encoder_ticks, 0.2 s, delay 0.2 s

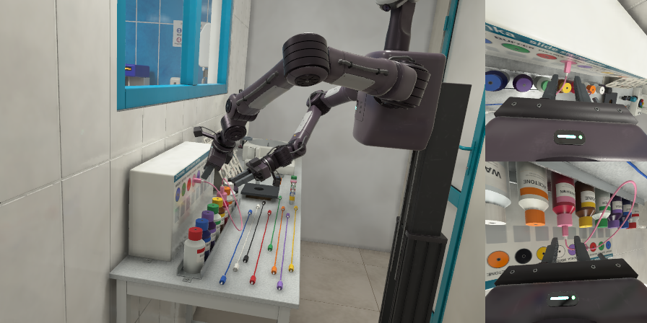R joints 61 55 -115 108 26 -25 67, 525 -104 168, 77 45 -46, -52 85 -2, 31. L joints 100 37 -123 97 -27 -6 -21, 600 71 242, 45 -41 -80, 6 -87 48, 31. Torso joints 864. Base. Camera 330 1217 555, 13 -97 -22, -99 -15 8
2745,2671,741,3281,2339,1762,2805,31,3191,2468,652,3154,1740,1979,1808,31,864,0,0,2048

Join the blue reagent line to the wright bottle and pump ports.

2869,2771,751,3407,2038,1723,2836,31,3250,2492,666,3325,1569,1838,2068,31,864,0,0,2048
